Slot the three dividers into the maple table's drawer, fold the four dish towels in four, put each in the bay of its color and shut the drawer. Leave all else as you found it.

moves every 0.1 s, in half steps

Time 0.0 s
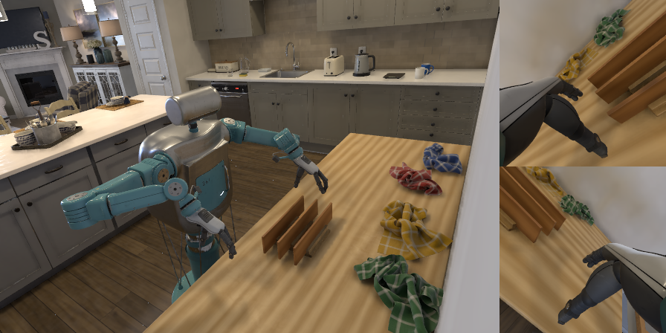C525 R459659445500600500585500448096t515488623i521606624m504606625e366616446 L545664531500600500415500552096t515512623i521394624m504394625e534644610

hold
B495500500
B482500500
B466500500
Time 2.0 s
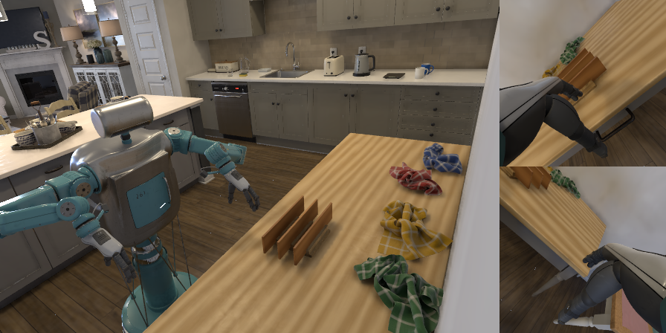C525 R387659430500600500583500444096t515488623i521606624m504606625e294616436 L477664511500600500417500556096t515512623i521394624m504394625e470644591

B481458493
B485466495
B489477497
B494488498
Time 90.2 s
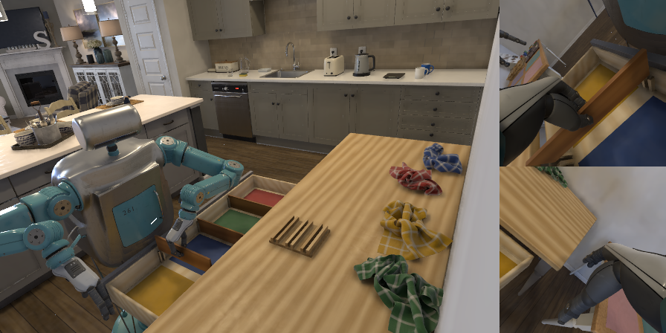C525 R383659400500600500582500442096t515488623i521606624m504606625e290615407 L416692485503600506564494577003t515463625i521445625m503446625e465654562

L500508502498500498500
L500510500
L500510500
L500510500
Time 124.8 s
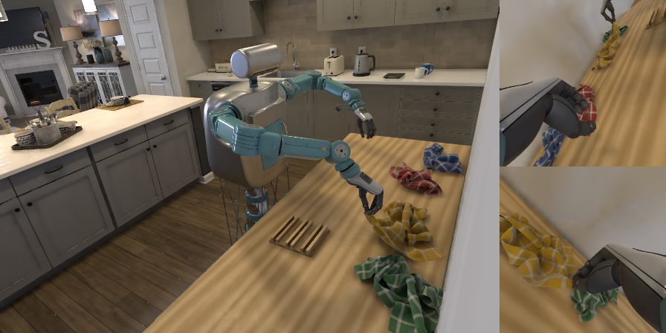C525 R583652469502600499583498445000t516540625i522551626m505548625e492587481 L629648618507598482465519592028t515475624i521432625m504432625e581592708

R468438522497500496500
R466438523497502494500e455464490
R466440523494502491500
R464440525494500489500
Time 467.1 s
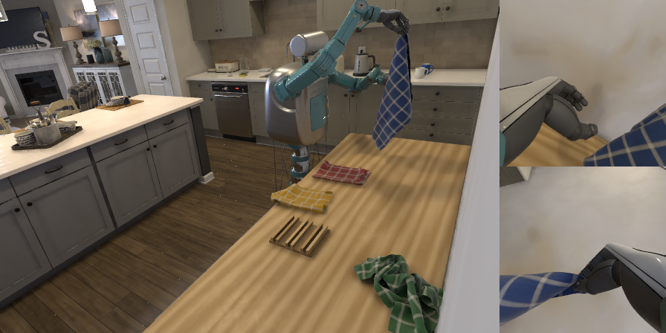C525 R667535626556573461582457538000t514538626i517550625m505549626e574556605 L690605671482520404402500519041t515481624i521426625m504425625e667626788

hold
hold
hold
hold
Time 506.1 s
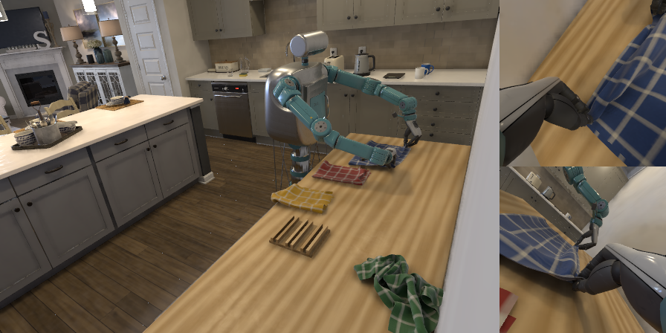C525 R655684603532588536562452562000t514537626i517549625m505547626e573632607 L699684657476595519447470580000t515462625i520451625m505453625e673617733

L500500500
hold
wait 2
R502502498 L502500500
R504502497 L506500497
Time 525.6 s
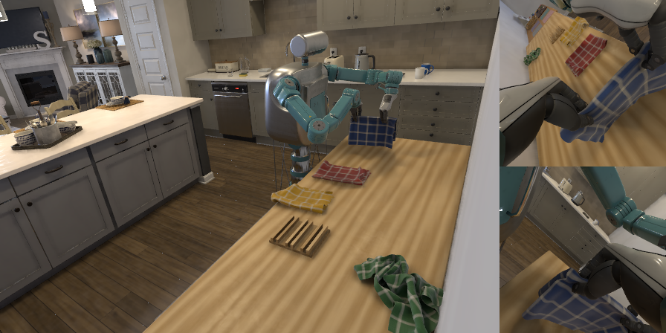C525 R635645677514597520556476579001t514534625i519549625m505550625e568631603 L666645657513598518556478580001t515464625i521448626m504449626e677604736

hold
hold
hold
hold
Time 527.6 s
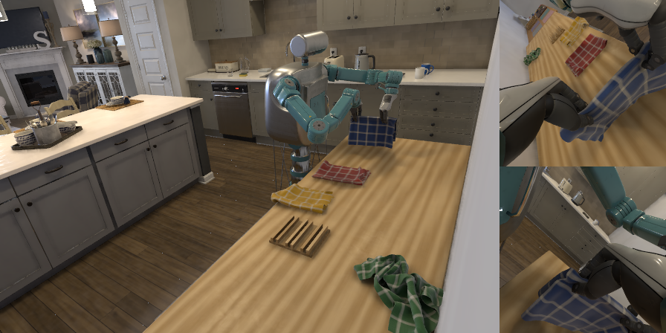C525 R635645677514597520556476579001t514534625i519549625m505550625e568631603 L666645657513598518556478580001t515464625i521448626m504449626e677604736

R501500508 L503500506502500500500
R505500515502500500500 L507502513
R511502526504500497500 L511502526504500497500
R515504536506500497500 L515502536504500497500
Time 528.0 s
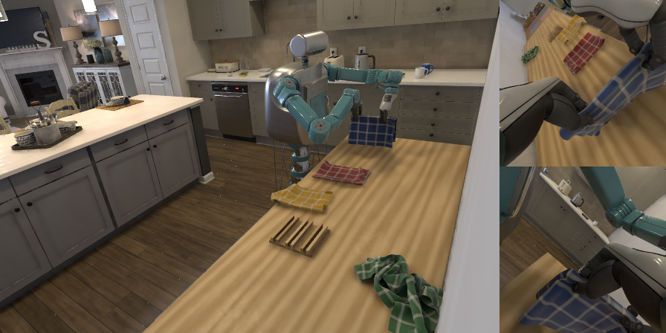C525 R637645681515597521555474579001t514534625i519549625m505550625e570632605 L668646661514597520556476580001t515464625i521448626m504449626e678604738

R515506538506500497500 L515504538506500497500
R512508532505500495500 L515508534506500497500e507494525
R506514519507500495500 L508516521506500497500
R497520507507500495500 L499520504505500495500
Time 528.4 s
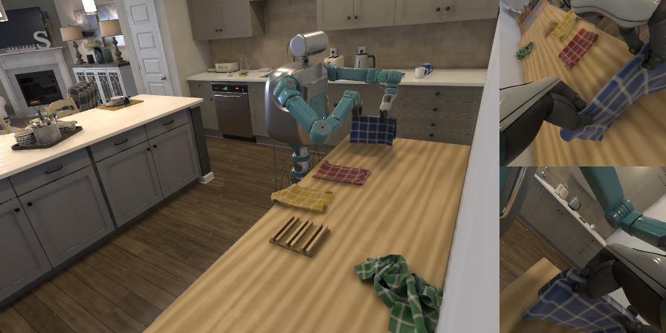C525 R639648687518595526554469578001t514534625i519549625m505550625e572635609 L670648667516596523555472579001t515464625i521448626m504449626e679604743

R488524488507500497500 L489522486505500495500
R481522475506500497500 L481522473506500497500
R475516466504500497500 L475518466506500497500
R472512462504500497500 L474512462
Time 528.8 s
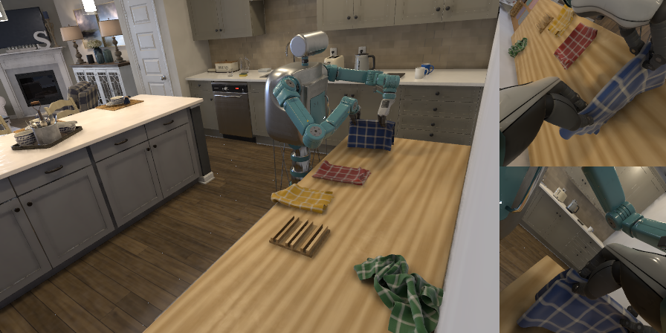C525 R635652682520594529553465577001t514534625i519549625m505550625e563638606 L666652661519594527554467578001t515464625i521448626m504449625e678605737

R472510459504500497500 L474508460502500498500
R472508459 L472508459502502498500
R474508458502500500500 L472508459502500498500
R472514461504500499500 L472512461502500500500
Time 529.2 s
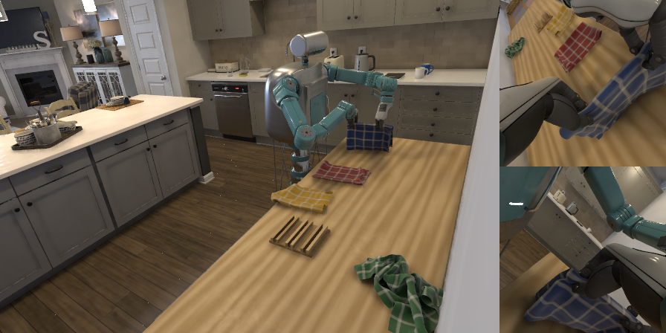C525 R629654673521593531553462576001t514534625i519549625m505550625e552637601 L660654653520594529553465577001t515464625i521448626m504449625e674606727

R472516461 L474516460502500500500
R474520462 L474518460
R475522464502500500500 L474520462500500498500
R475524464 L477524466
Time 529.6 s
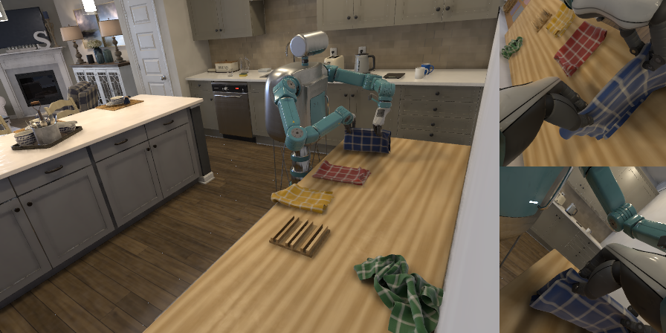C525 R623658665522592533553460575001t514534625i519549625m505550625e541635598 L654658645520593530553464577001t515464625i521448626m504449625e669607718

R477528466502500498500 L478528468502500498500
R478530468 L478530468e475502464
R478532468 L478532468
R478534470502500500500 L480532469500502498500
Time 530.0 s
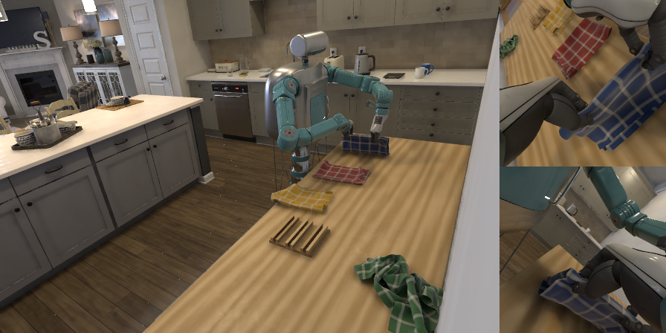C525 R619664658523591533552459575001t514534625i519549625m505550625e532634597 L650665638521593531553463576001t515464625i521448626m504449625e663608711

R478536472 L480534469
R480536471 L480536471502500500500
R481536473 L483536473
R481538473502500500500 L483538473500500498500
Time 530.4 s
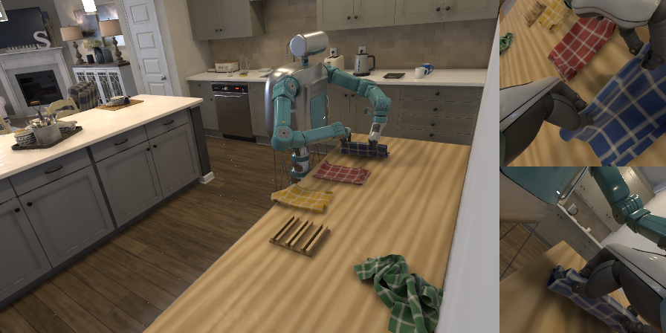C525 R615671653524591534552459575001t514534625i519549625m505550625e525634598 L646671632521592532553462576001t515464625i521448626m504449625e656611704

R483540475e478498502 L483540475
R483540477 L483540475500500498500
R483540477500500500500 L485538476
R484538479 L486536480
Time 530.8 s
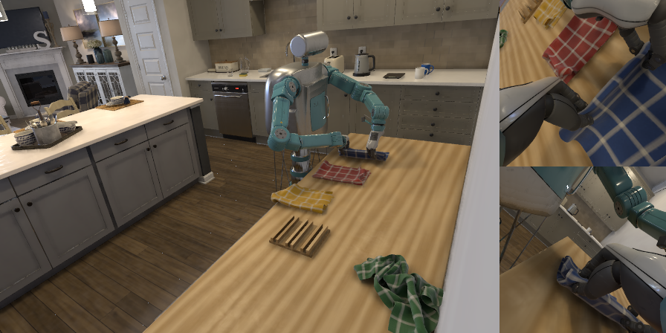C525 R611681647524591535552457574001t514534625i519549625m505550625e521634599 L642681627522592532553461576001t515464625i521448626m504449625e647614698

R489528486 L489528486
R495518493500500500500 L494518491
R497508496 L499508496500500500500
hold
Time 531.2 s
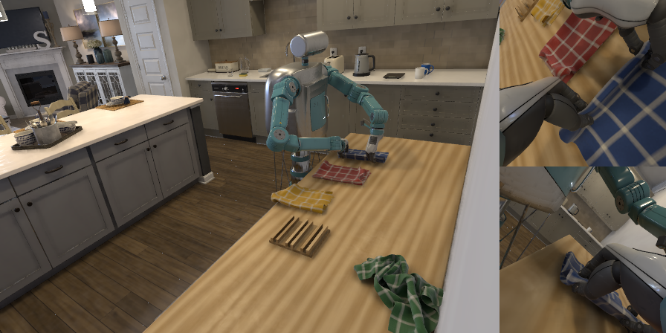C525 R610684645524590535552457574001t514534625i519549625m505550625e520635600 L641684625522592532553461576001t515464625i521448626m504449625e642616696

R500502500500500500500 L500500500
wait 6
Rt503518494i501491496m500496498 Lt502482494i499511496m500504498
Rt502506498i502505501m500506500 Lt501494497i500498499m500495499
Rt501493499i501517501m500513500 Lt500508499i500485500m500486500
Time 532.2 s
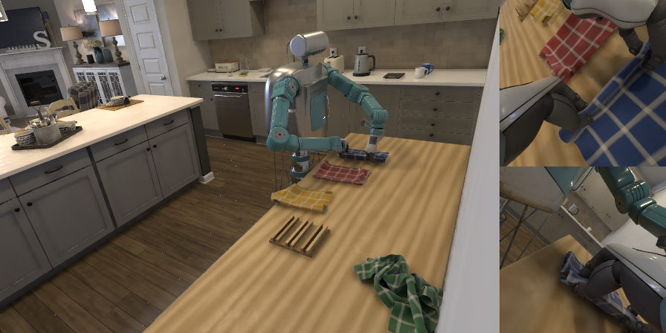C525 R610684646524590535552457574002t514534625i521550625m504551625e520635600 L641684625522592532553461576001t515464625i521448626m504447625e642616696

Rt501489500i500520500m500516500 Lt500514500i500481500m500482501
Rt501487501i500518499m500513500 Lt500516500i500484499m500486500
Rm500510500 Lt500509500i500492499m500492500
Rt500497500i500504500 Lt500503500
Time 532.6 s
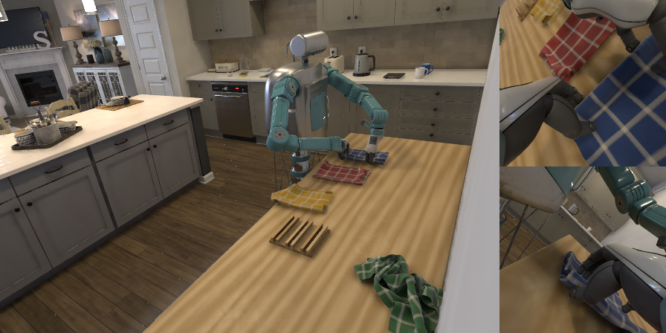C525 R610684646524590535552457574031t515524625i521570626m504568625e520635600 L641684625522592532553461576033t515478624i521430625m504430625e642616696

hold
hold
hold
hold
hold
Rt499498500
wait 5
Rt500499500
R498498498 L500498498
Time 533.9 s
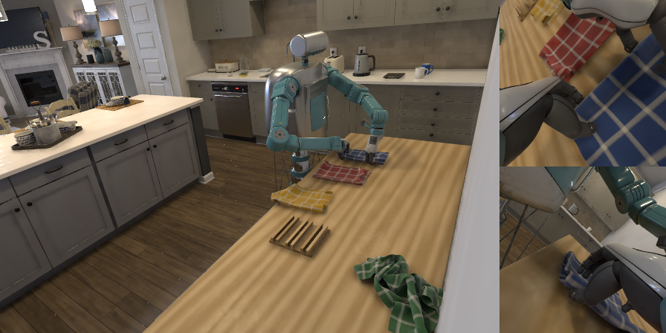C525 R610684646524590535552457574034t515522624i521571626m504571625e520635600 L641684625522592532553461576034t515478625i521429625m504429625e642616696

R497494496 L497496494
R495488493 L494488491
R491482487498500500500t500501500 L491480487
R489474484496500501500 L489472486496500503500
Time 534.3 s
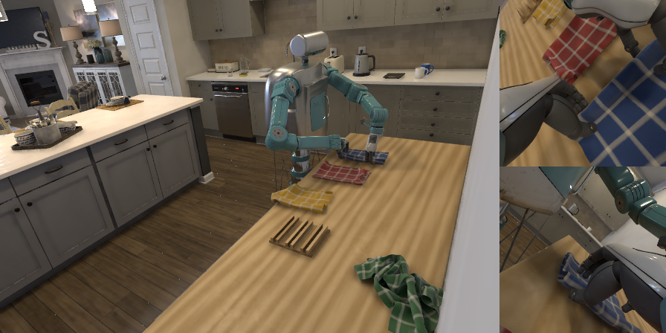C525 R608681643524591534552458574034t515522624i521571626m504571625e518633599 L639681623522592532553461576034t515478625i521429625m504429625e639614694

R489464484494500503500 L491466485494500503500
R491458485493500505500 L496460491493500505500
R493452485491502508500 L499454496491498506500
R497450484489504508500 L505450505487496507500e559482532
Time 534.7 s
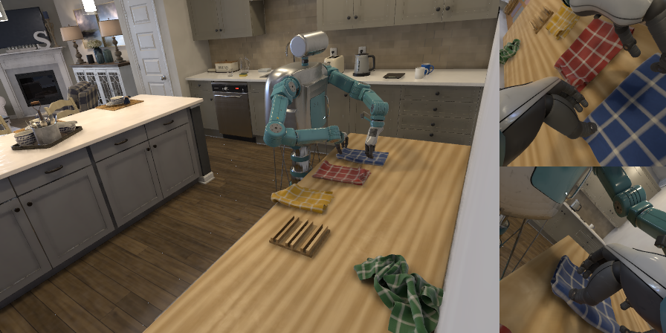C525 R606672640521594529554465576034t515523624i521571626m504571625e517626596 L638672621518595526553468578034t515478625i521429625m504429625e644612696

R501448484489508508500 L514446518487492507500e572476545
R506448480489514508500 L524448532487486507500e578478558
R512452477491520508500 L533454543487480505500e579484571
R516456475493524507500 L541458553486476503500
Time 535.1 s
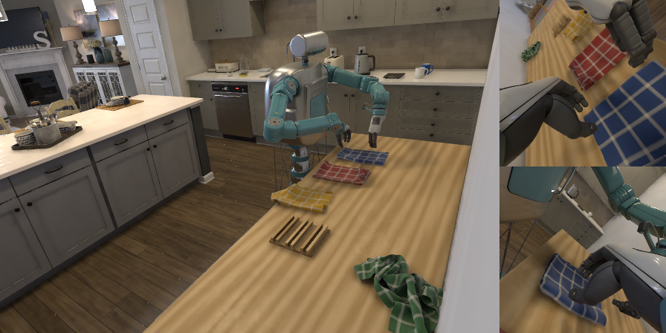C525 R607662636518596521563473573034t515523624i521571626m504571625e516619592 L643663627513597519547477585034t515478625i521429625m504429625e660607707

R519458472493528507500 L546460560488472500500
R523460471493532505500 L549460566488470502500
R523462469493532505500 L551462566488470502500
R523462469495532505500 L552462568488470500500e539500588
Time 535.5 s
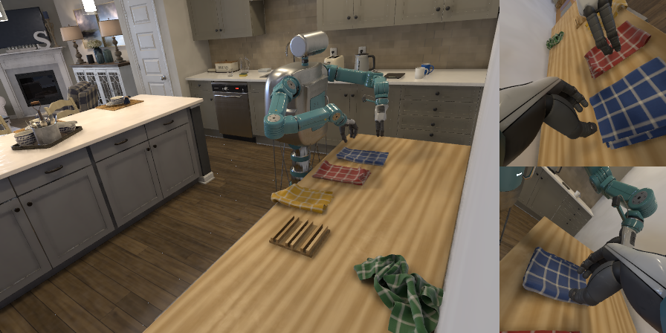C525 R612653628516598511581480556034t515523624i521571626m504571625e517615591 L654653641509599510524488596034t515478625i521429625m504429625e674605726

R523464469495532505500 L552462568490470500500e533498587
R521464472493532505500 L552464568490470500500e527492587
R523462471493532505500 L551464566490470500500
R523460469493532505500 L551462566488470500500
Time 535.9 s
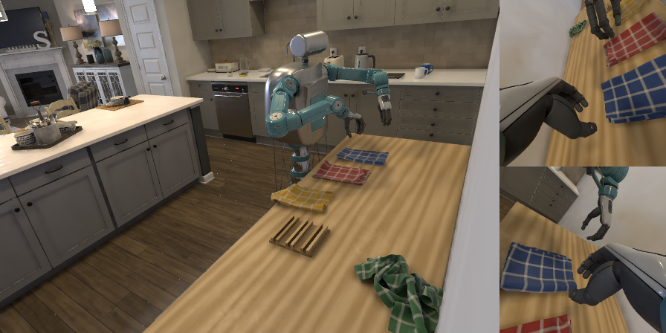C525 R617645622514599503592486536034t515523624i521571626m504571625e520613589 L665645656508600503502496600034t515478625i521429625m504429625e680604745

R523462469493532507500 L552464568488468500500
R523464471495530507500 L549464566490470500500
R521466474495530505500 L547466564490472500500
R518470476494524503500 L538472552492476500500
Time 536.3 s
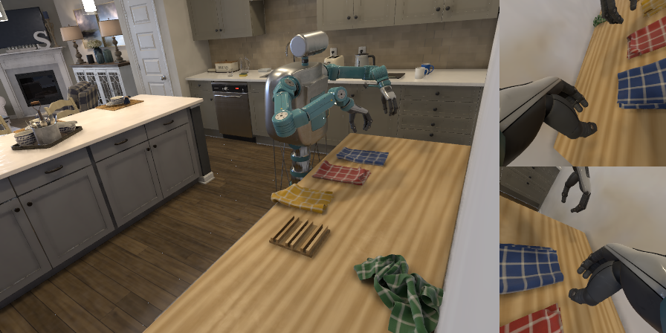C525 R621637615509600496598491515034t515523624i521571626m504571625e528613588 L676637669508600496480505598034t515478625i521429625m504429625e681602763

R511480484494516503500 L527480536494484499500
R506490491496510503500 L516488519498492500500
L505496507500496500500
hold
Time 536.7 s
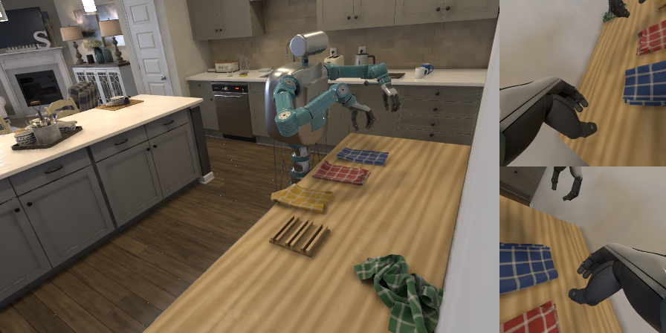C525 R622635613508600494599493509034t515523624i521571626m504571625e532612587 L679635673508600495474507596034t515478625i521429625m504429625e680601770

hold
hold
R500500500
B499497500
B496488500
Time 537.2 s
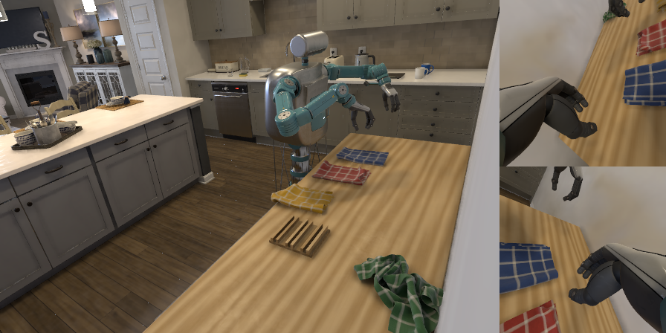C525 R622635613508600494599493509034t515523624i521571626m504571625e531612587 L678635672508600495474507596034t515478625i521429625m504429625e680601769

B492476500
B488464501
B485454501
B483447501
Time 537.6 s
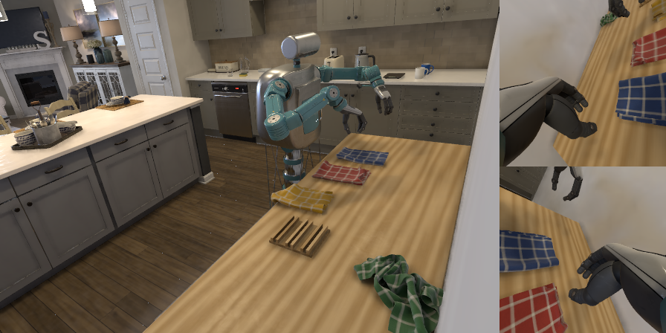C525 R610635604508600494599493509034t515523624i521571626m504571625e519612578 L666635664508600495474507596034t515478625i521429625m504429625e668602760

B481443501
B480442501
B481443501
B483447501
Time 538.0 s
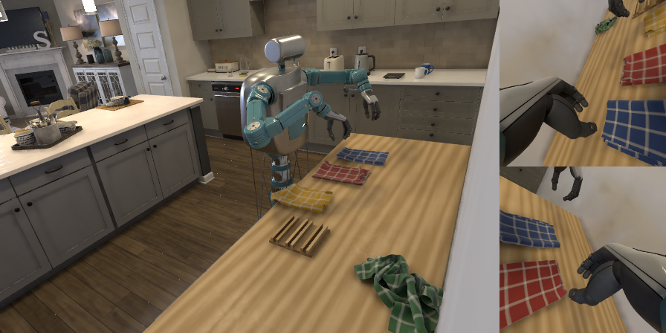C525 R586635586508600494599493510034t515523624i521571626m504571625e498612562 L642635646508600495474507596034t515478625i521429625m504429625e646601744

B485454501
B487463501
B491473500
B495485500
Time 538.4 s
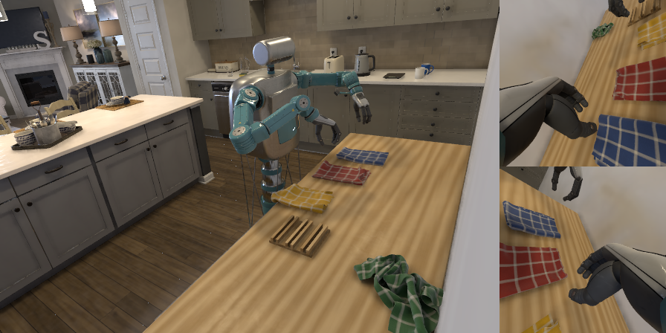C525 R574635577508600494599493510034t515523624i521571626m504571625e483612551 L629635637509600495474507596034t515478625i521429625m504429625e631601734

B499495500
B500496500
B500490500
B500483500
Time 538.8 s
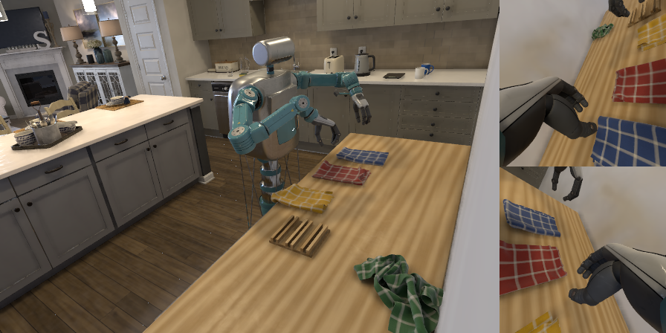C525 R572635575508600494599493510034t515523624i521571626m504571625e481612548 L628635634508600495474507596034t515478625i521429625m504429625e629601732

B500476500
B500470500
B500465500
B500460500
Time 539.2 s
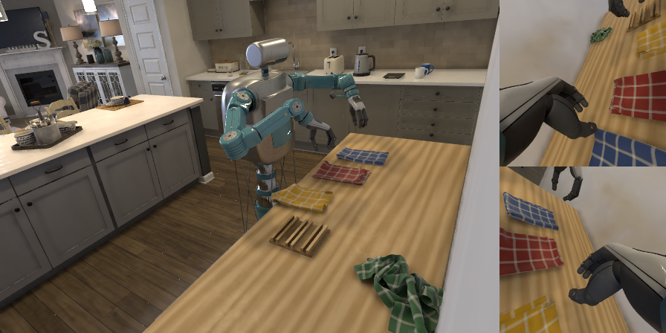C525 R564635563508600494599493510034t515523624i521571626m504571625e474612538 L620635623508600495474507596034t515478625i521429625m504429625e622602721

B500456500
B500451500
B500447500
B500443500
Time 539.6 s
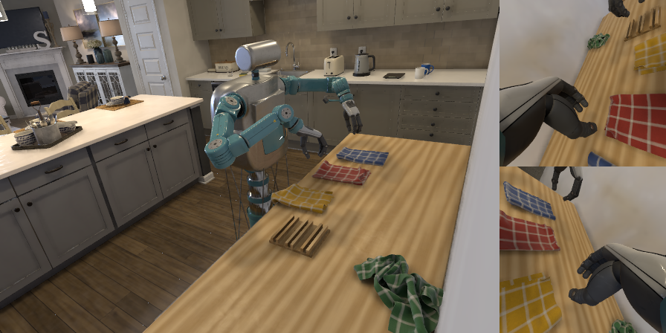C525 R553635547508600494599493510034t515523624i521571626m504571625e462612520 L609635607508600495474507596034t515478625i521429625m504429625e610602704

B500439500
B500436499
B500434499
B500432500
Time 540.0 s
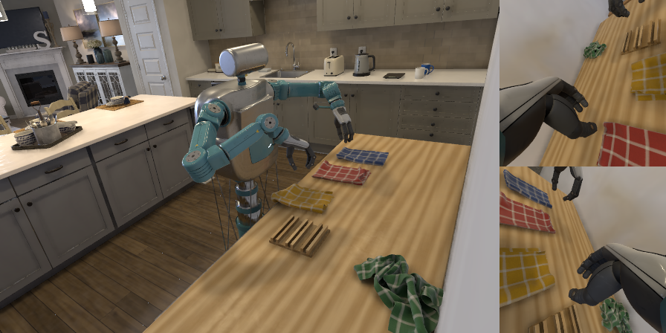C525 R534635521508600494599493510034t515523624i521571626m504571625e446612497 L590635580508600495474507596034t515478625i521429625m504429625e594602680

B500430500
B500428500
B500428500
B500428500
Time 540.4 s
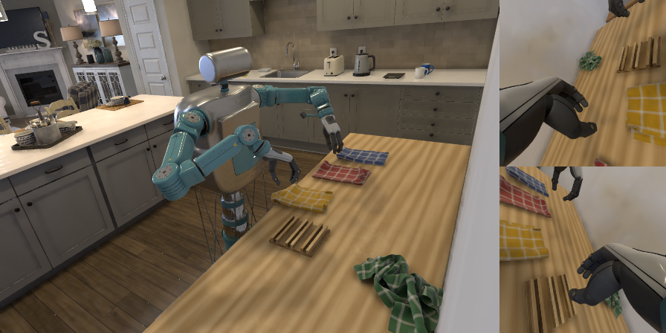C525 R516635495508600494599493510034t515523624i521571626m504571625e428612471 L572635554508600495474507596034t515478625i521429625m504429625e576601654

B500428500
B500429500
B500431500
B500433499
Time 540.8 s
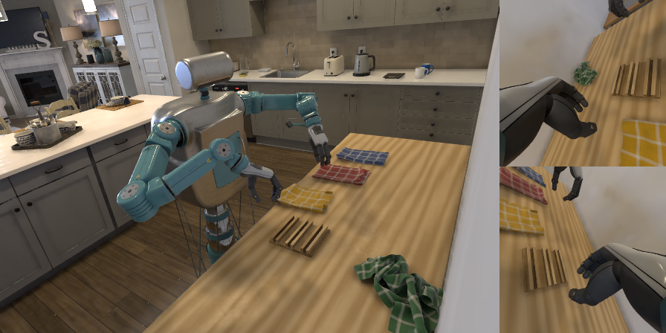C525 R498635469508600494599493510034t515523624i521571626m504571625e410612446 L554635529508600495474507596034t515478625i521429625m504429625e558601629

B500435499
B500437500
B500441500
B500445500
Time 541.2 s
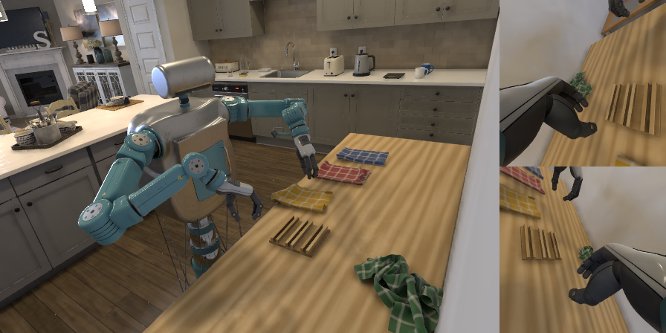C525 R484635449508600494599493510034t515523624i521571626m504571625e394612423 L540635508508600495474507596034t515478625i521429625m504429625e542601605

B500449500
B500453500
B500458500
B500463500
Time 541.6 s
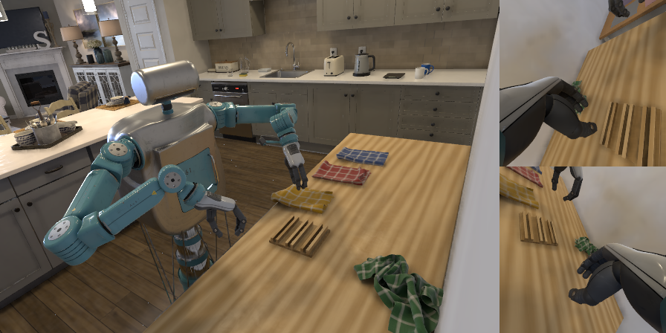C525 R471635430508600494599493510034t515523624i521571626m504571625e382612405 L527635489508600495474507596034t515478625i521429625m504429625e530601588

B500468500
B500474500
B500480500
B500485500
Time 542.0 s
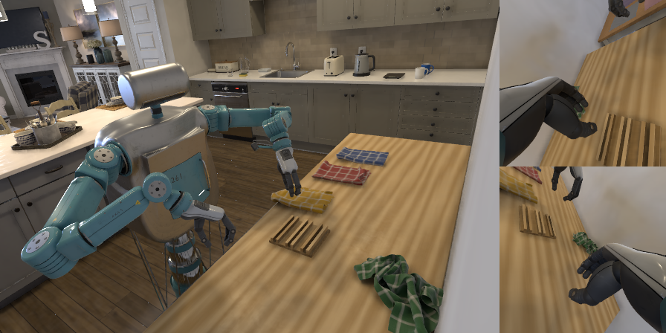C525 R465635421508600494599493510034t515523624i521571626m504571625e375612396 L521635481508600495474507596034t515478625i521429625m504429625e523601578

B500491500
B500495500
B502490500
B506476500
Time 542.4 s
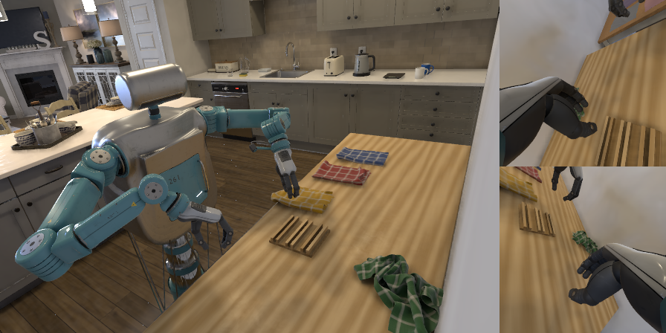C525 R463635419508600494599493510034t515523624i521571626m504571625e373612392 L519635478508600495474507596034t515478625i521429625m504429625e521601575

B511461500
B514451500
L499500494 B514447500
B514448500
